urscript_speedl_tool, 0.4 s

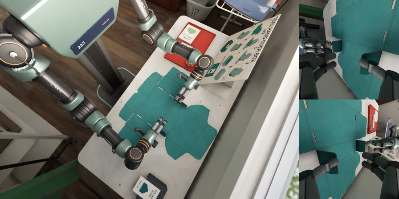R 24 752 76, 48 61 62, 38 -79 48, 52, tips 0 -32 136, 12 37 138, -12 37 138. L 128 753 209, -48 62 -62, 38 78 49, 52, tips 0 31 135, 12 -38 138, -12 -38 138. Base. Camera 853, -4 96 28, 100 4 0

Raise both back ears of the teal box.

speedl(in_tool([0.001, -0.016, 0.132, -0.25, -0.01, -0.01]), a=5) # right
rq_move(134) # right
set_thumb([0.000, -0.009, 0.002]) # right
set_index([0.000, 0.000, 0.000]) # right
set_middle([0.000, 0.000, 0.000]) # right
speedl(in_tool([0.002, 0.018, 0.130, 0.25, 0.00, 0.00]), a=5) # left
rq_move(134) # left
set_thumb([0.000, 0.014, 0.003]) # left
set_index([0.000, 0.000, 0.000]) # left
set_middle([0.000, 0.000, 0.000]) # left
set_base([0.000, 0.000, 0.000])
